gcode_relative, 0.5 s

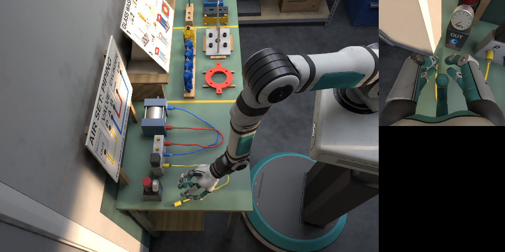R 528 328 79, 63 43 -64, -9 -78 -61, 28, tips 0 -24 147, 23 -7 147, 12 17 147, 13 -17 93, -19 -7 147. Base. Camera 354 636 1150, 20 -47 -86, -95 -29 -6

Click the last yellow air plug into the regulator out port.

G91 G1 X-9.8 Y10.1 Z-14.8 A0.1 B-0.1 C1.5 S27.9
